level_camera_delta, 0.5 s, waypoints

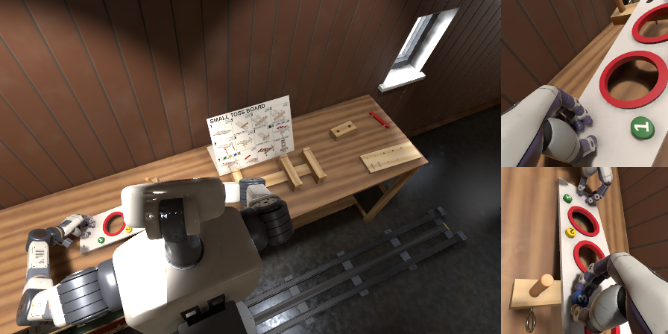R -295 1206 538, 28 95 9, -94 26 24, 17, tips 15 29 124, 24 61 125, 6 62 125, -10 43 56, -22 42 51. L -605 1323 520, 28 95 9, -21 15 -97, 14, tips 16 -32 124, 21 -62 125, 4 -62 125, -12 -62 121, -27 -64 109. Base. Camera 1362, 5 84 55, 100 -6 0

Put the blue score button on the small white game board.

R506510506504498501485t501516495i499492498m500492497r499500499l501499501 L501503500500500500501t500500500i500500500m500501500 B500500500
